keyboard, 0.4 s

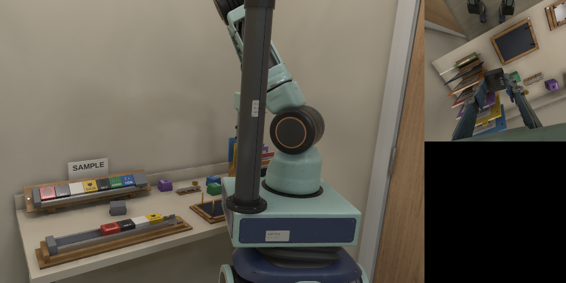R 136 300 1250, -1 100 3, -93 0 -37, 41. Base. Camera 1349, 1 23 97, 100 -4 0

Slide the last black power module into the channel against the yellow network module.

> a64 f39 s69 k1 q35 x10
